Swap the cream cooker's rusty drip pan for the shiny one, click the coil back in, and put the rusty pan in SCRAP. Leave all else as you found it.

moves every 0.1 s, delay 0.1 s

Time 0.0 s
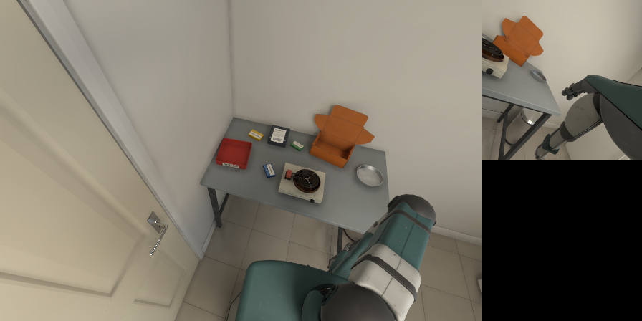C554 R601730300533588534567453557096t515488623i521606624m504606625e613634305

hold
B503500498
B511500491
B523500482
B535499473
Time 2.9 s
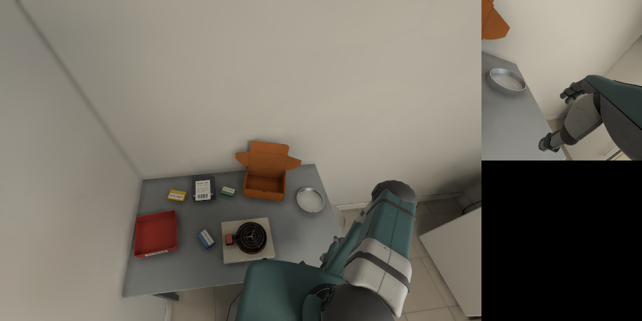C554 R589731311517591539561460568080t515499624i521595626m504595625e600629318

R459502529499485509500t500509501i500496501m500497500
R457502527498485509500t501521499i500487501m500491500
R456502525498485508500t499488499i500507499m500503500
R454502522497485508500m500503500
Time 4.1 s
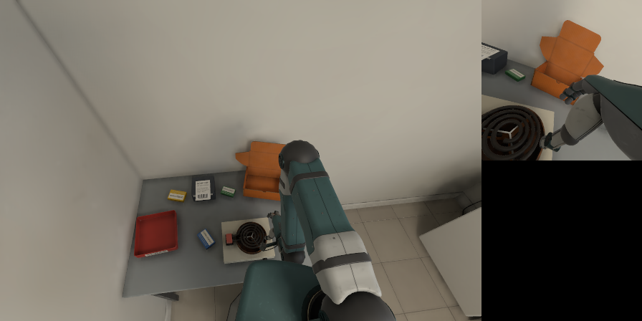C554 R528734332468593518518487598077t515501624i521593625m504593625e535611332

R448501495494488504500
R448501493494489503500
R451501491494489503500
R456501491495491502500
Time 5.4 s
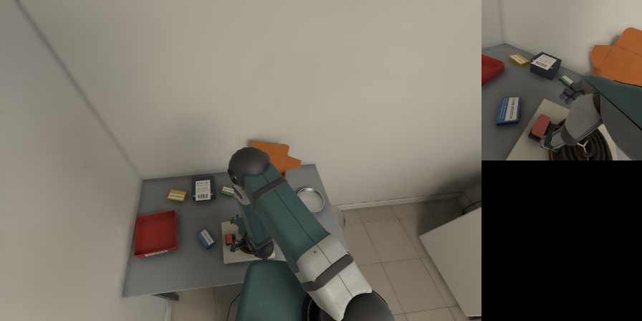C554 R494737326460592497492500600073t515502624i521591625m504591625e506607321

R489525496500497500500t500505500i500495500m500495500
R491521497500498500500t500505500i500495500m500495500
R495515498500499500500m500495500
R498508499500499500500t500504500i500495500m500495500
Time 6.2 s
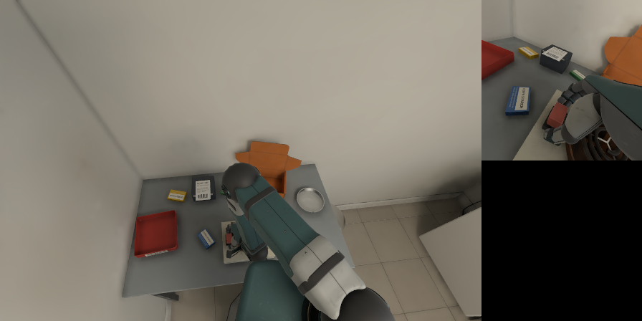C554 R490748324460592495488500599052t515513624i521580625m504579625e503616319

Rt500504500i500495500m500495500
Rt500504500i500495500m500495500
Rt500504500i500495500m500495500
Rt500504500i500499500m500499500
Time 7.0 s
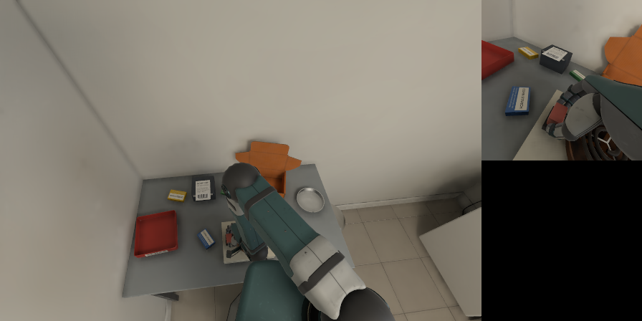C554 R490748324460592495488500599037t515522624i521574626m504574626e503616319

hold
Rt500500499i500498500
Rt502520494i500485496m500491497
Rt504540483i499471490m500484494
Rt507552471i499463484m500479492
Ri499464485
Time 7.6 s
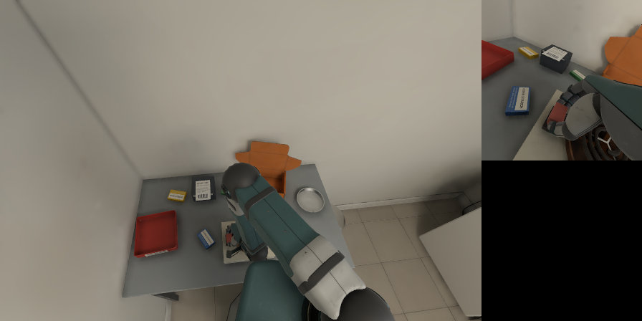C554 R490748324460592495488500599031t515526624i520572625m503572625e503616319

hold
hold
R501500500m502480492
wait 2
R501495500
R501490500
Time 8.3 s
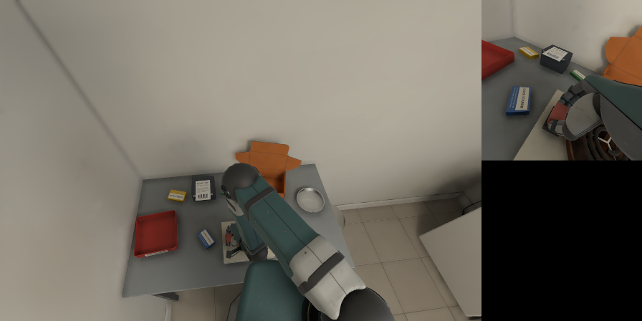C554 R490748324460592495488500599031t515527624i520572625m504573625e503616319

R501485500
R501482500
R500483500
R500490501
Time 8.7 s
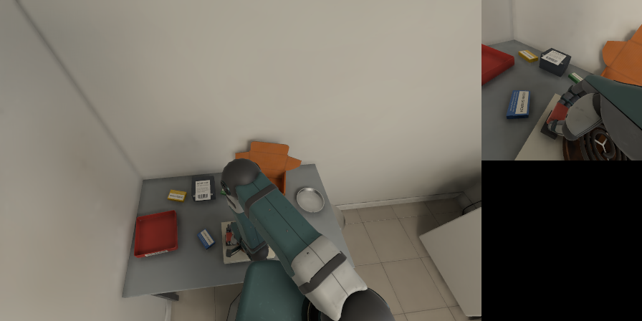C554 R490742324460592495488500599031t515526624i519572625m505572625e503611319

R500495501
R501498500
hold
R501499500
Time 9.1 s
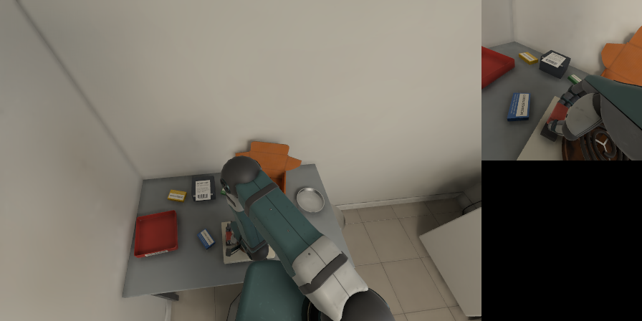C554 R490740324460592495488500599031t515526624i519572625m505572625e503609319

hold
hold
R502499501
hold
hold
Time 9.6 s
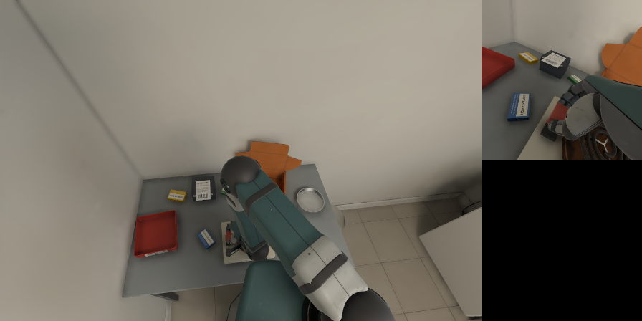C554 R490740324460592495488500599031t515526624i519572625m505572625e503609319

hold
R501491501
R504482501500501500500
R516477502500505500500
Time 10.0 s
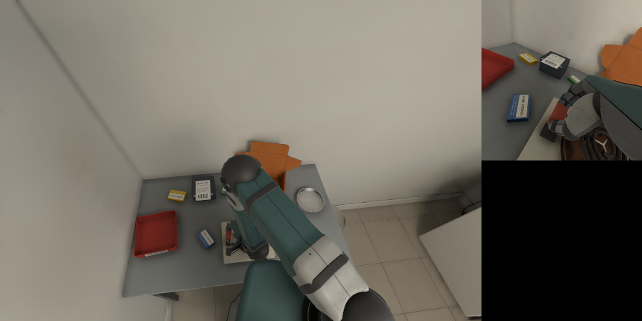C554 R490737324460591495489500599031t515526624i519572625m505572625e504605319

R530479503500509500500
R543488504500513501500
R550497504500516502500
R553503503500518502500
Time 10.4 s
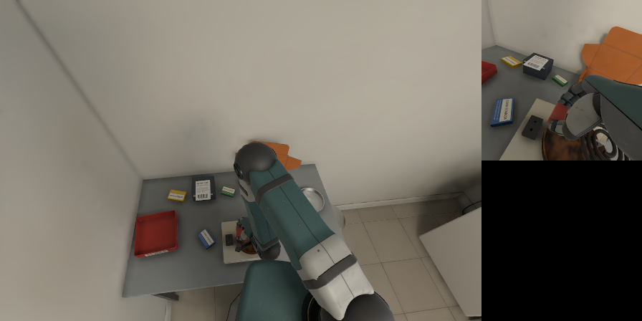C554 R506731325458591502507500600031t515526624i519572625m505572625e515603325

R552505503501518501500
R550507503501518501500
R549508503501518501500
R548511504501518501500
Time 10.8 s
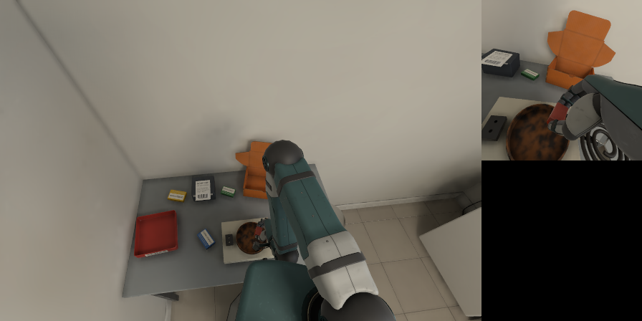C554 R527734327457589515532500595031t515526624i519572625m505572625e534611332

R547513504501518501500
R546515504501518501500
R546516503501517500500
R543519503500516500500
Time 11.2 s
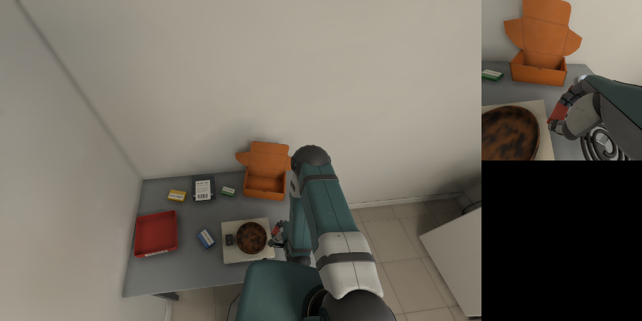C554 R546740329460588527556500583031t515526624i519572625m505572625e554620334

R538521502500515501500
R524524501500509500500
R511525500500503499500
R504521500500501499500
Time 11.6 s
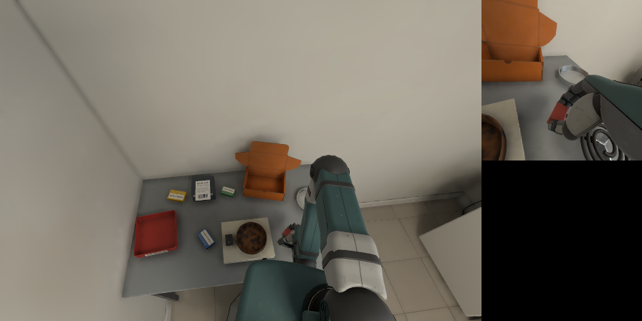C554 R556751330463587532567500575031t515526624i519572625m505572625e565629332

R502517499
R502514499
R501512499
R500507499
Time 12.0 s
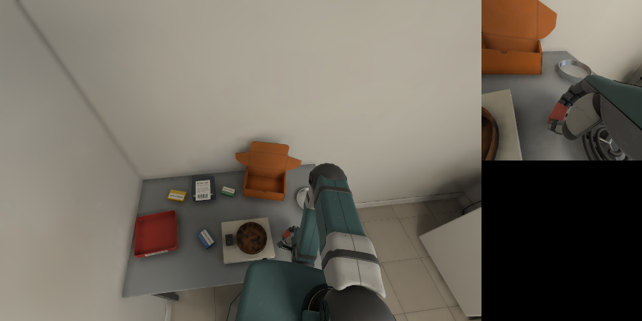C554 R556757330464587533567500574031t515526624i519572625m505572625e565635331

R500503500
hold
hold
R499499500t504540482i501471490m500485496
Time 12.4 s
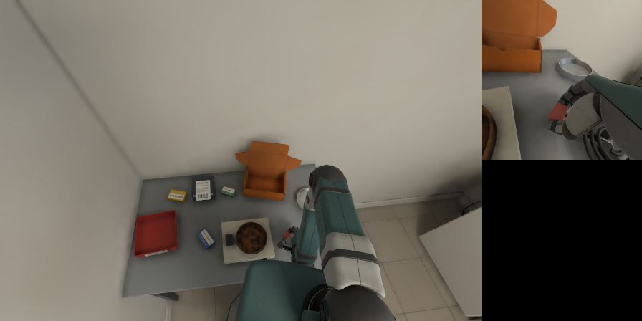C554 R557758330464588532567500574031t515526624i519572625m505572624e565636331

Rt501515496i501490498m500495499
R499499501t500499500i499501500m500501500
Rt500497500i499503500m500503500
Rt500496500i499505500m500505500
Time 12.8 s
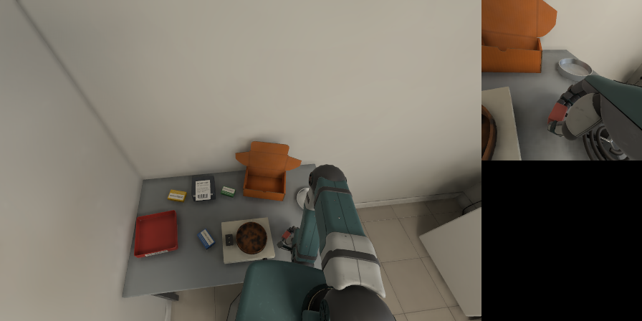C554 R557757330464588532567500574036t515523624i520574625m505574625e565635331

Rt500481499i500517500m500517500
Rt500482500i501515500m500514500
Rt500488500i501508500m500507500
R500500499t500497500i501499500m500499500
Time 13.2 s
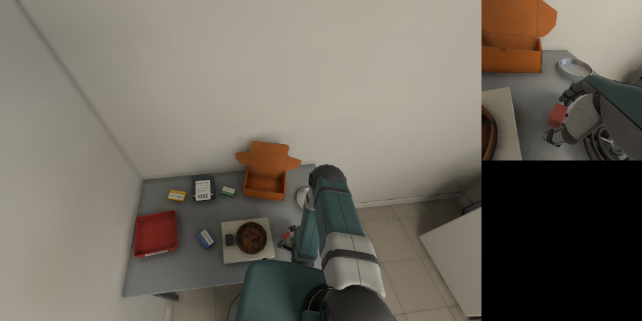C554 R557757330464587532567500574067t515507624i520589625m505588625e565635331

R499500499500500500500t500501500
hold
Rt500501500
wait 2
R500490500t500511500i500489500m500489500
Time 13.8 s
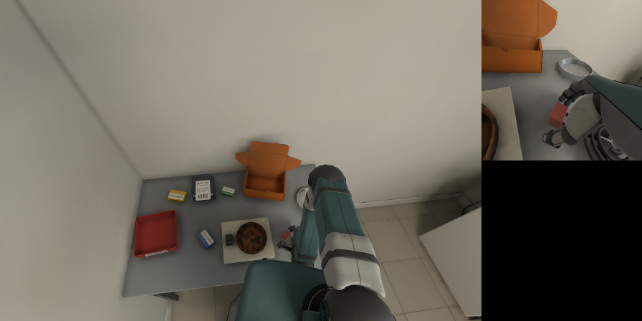C554 R556757330464587532567500574063t515508624i521586626m505586625e565635331

R499480499500499500500
R494475497499495498500t500501500i500498500m500497500
R488476495498491495500t501515498i500492499m500496499
R484483493497487493500t500503500i500497500m500498500
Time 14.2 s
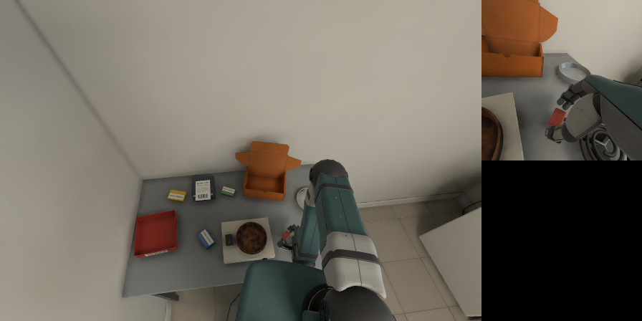C554 R555749329464589530563499577048t515515624i521578626m505578625e563627333

R481490491497485492500
R480495491497484492500t501515497i500488498m500493499
R479496491497484492500t500498500i500501500m500499500
R479496491498483492500
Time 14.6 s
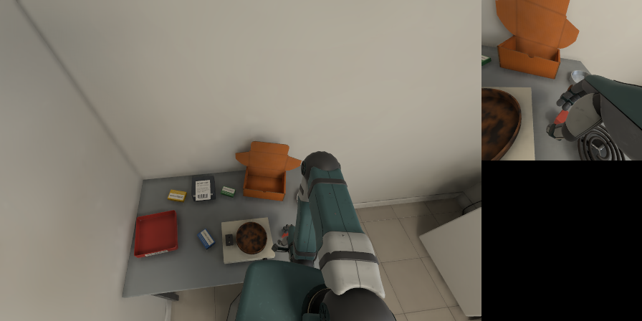C554 R547745325470594518544497590029t515527623i521569625m505572625e554622334

R480495490498483493500
R480495491498484493500t500495501
R481496491498483493500
R481497491498483493500
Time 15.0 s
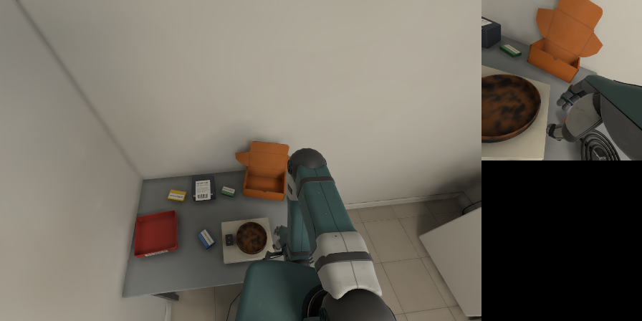C554 R539743321477597509521496598040t515519624i521575625m505574625e544619334

R481496491499483493500
R481496491499483493500
R481496491499483493500
R481496491499483493500
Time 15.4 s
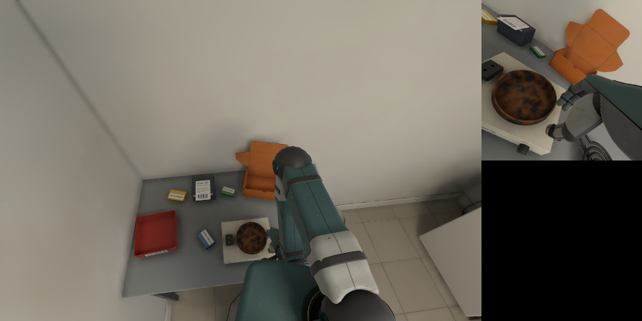C554 R532742316487599502495497600040t515519624i521575625m505574625e533616332

R482496491499483494500
R483497491500484494500
R484497492500485495500
R487497494500489496500
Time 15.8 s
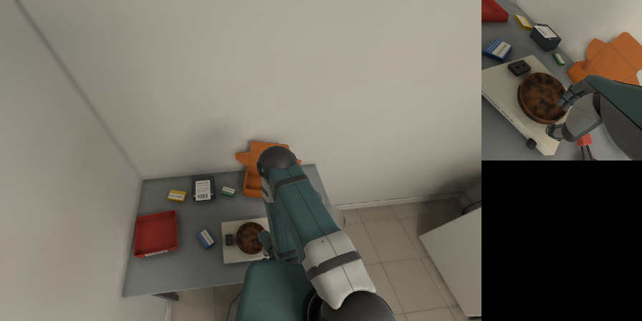C554 R525741313497600500470499595040t515519624i521575625m505574625e522612329

R492498496500493498500
R496499497500496499500
hold
hold
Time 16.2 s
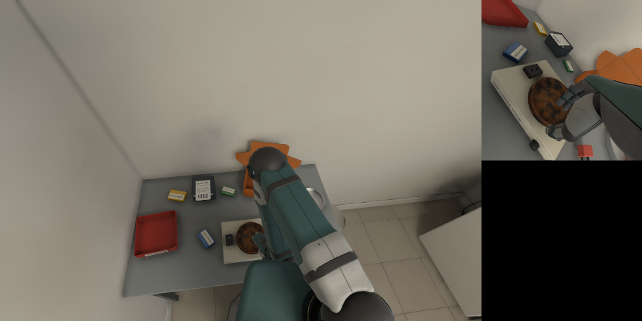C554 R522740311500600500461500592040t515519624i521575625m505574625e519611328

hold
R500508500t500506500i500495500m500496500
R500516500
R499522499i500495500m500496500
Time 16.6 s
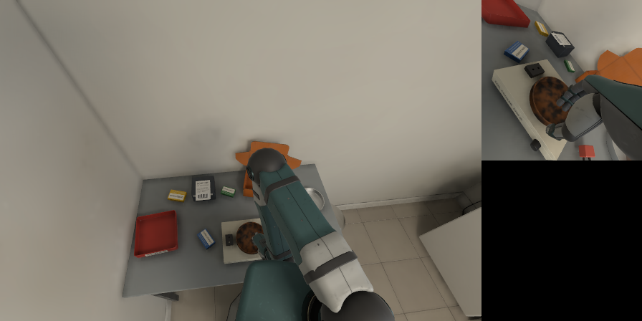C554 R522743311500600500461500592034t515523624i521571625m505571625e519615328

R499524499t500505500i500495500m500496500
R500521500t500504500i500495500m500496500
R501515500t500504500i500495500m499496500
R501508500t500504500i500494500m499496500
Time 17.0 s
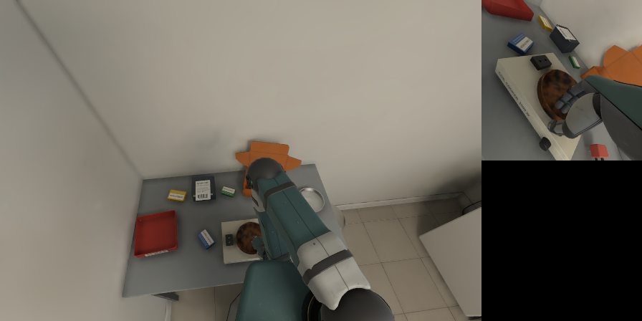C554 R522752311500600500461500592024t515527624i521566626m504567625e519623327

Rt500504500i500495500m500496500
Rt500504500i500494500m500496500
Rt500504500i500494500m500495500
Rt500504500i500494500m500496500
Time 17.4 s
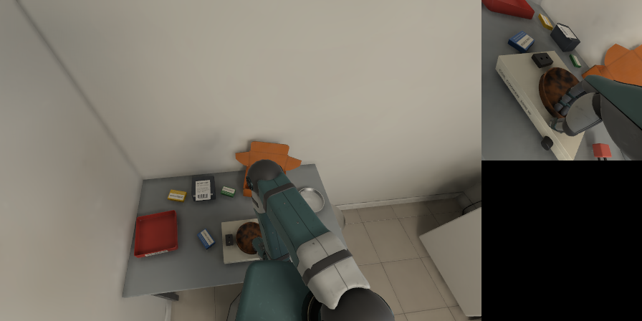C554 R522753311500600500461500592013t516532624i521559626m504562625e519624327

Rt500504500i500494500m500495500
Rt500504500i500494500m500495500
Rt499505500i500495499m500495500
Rt499505500i500498499m500495500
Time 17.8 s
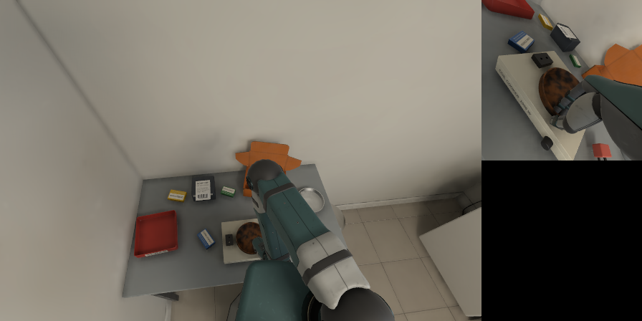C554 R522753311500600500461500592003t516537624i521554626m504556625e519624327

Rt500505500m500495500
Rt501509497i500492497m500497499
Rt504529486i498478490m501491495
Rt507545469i497467480m501484489
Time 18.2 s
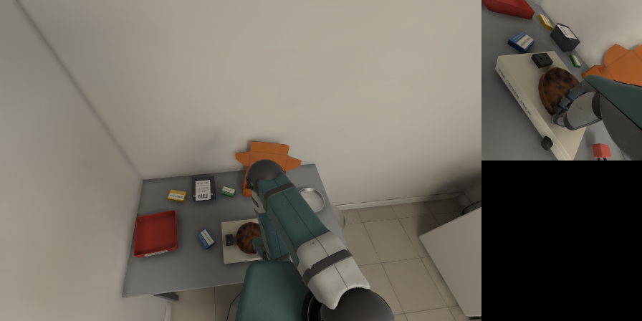C554 R522753311500600500461500592000t515540624i521552625m504554625e519624327

Rt509549463i496464476m501482488
Ri496463476
Rt509548464m500482489
hold
Ri496463475
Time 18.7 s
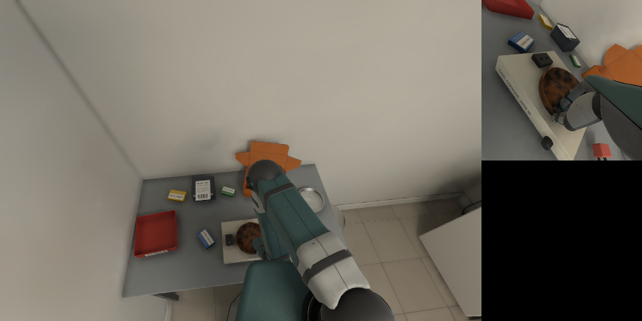C554 R522753311500600500461500592000t515541624i521551626m504553624e519624327

R500499500
R500493500
R500486500
R501478500
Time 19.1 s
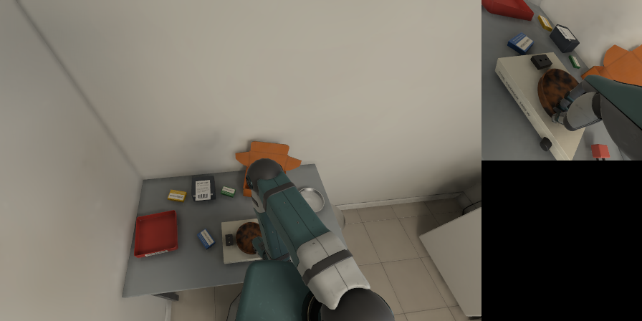C554 R522750311500600500461500592000t515541624i521551626m504553624e519621327

R500470499
R495465501500498500500
R487462504501495500500
R473467507502491501500
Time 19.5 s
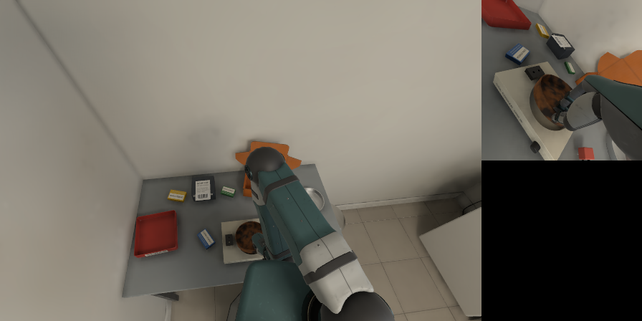C554 R519736312500600500458500591000t515542623i521552626m504553625e517606326

R459474509502488501500
R451484509502486502500
R447492507503486502500
R445499505503486502500t509547465i496462474
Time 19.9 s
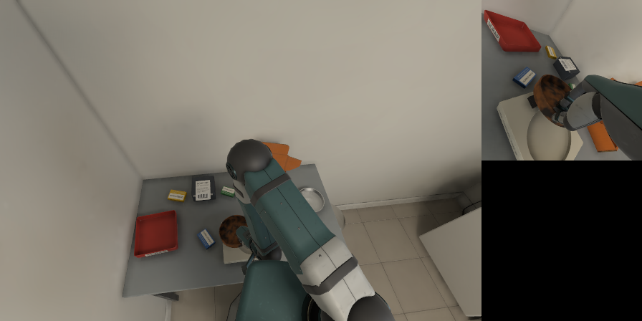C554 R500728316498600504442496581000t515542623i521552626m504553625e504593316

R445504503502487502500
R445507503502489503500
R446508503502490503500
R447510504502491503500
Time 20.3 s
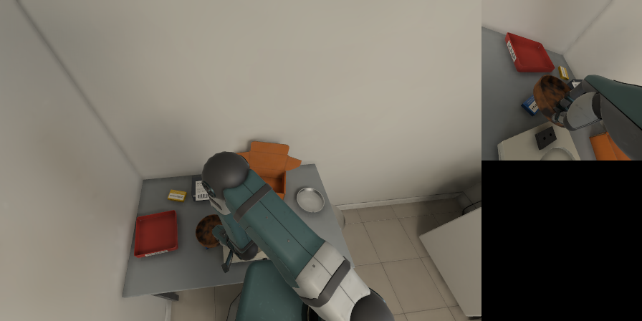C554 R477731318494600506429492570000t515542623i521552626m504553625e493594307

R447511504502492503500
R447512504502492503500
R448512505502493503500
R448512506502494503500
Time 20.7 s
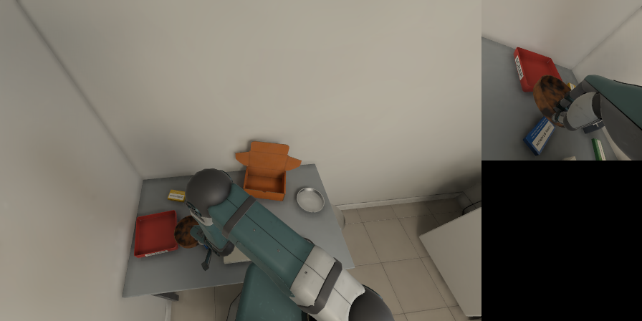C554 R454736320490599508421488561000t515542623i521552626m504553625e486599300

R448512506502494503500
R448512505502494503500
R449511505502495503500
R451511504502496504500t509546466m502481488
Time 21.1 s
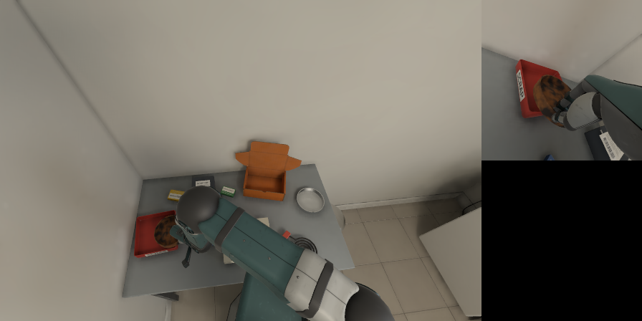C554 R431742323486599509417484553000t515542623i521552626m504553625e481608295

R455511503502496503500
R466508502501497502500
R478504501501498502500
R490502501
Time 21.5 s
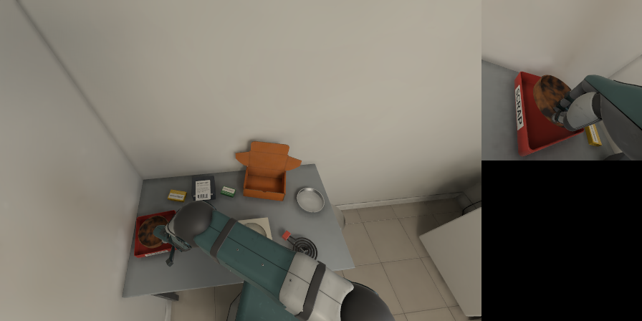C554 R416745324483598510415480549000t515542623i521552626m504553625e479617292

hold
hold
hold
R501506502
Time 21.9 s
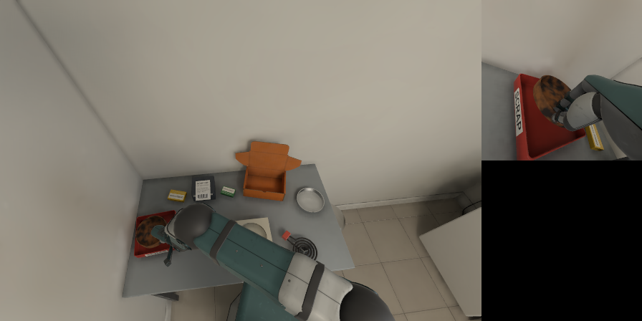C554 R415745324482598510415480549000t515542623i521552626m504553625e478618292

R502513505500501500500
R502518505498501498500
R502520504497501495500
R501519503496500494500
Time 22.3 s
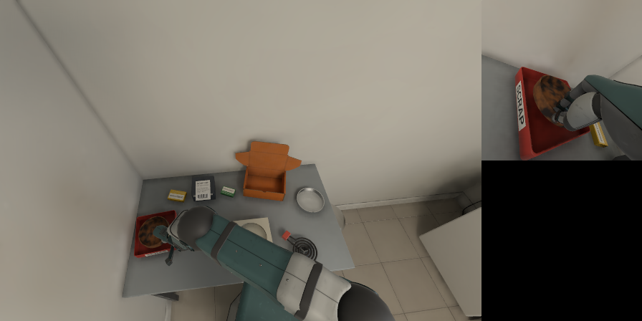C554 R416753326486599508415484551000t515542623i521552626m504553625e479625292

R500516502496500494500
R499512501497500495500
R500508500497500495500
R500506500498500496500
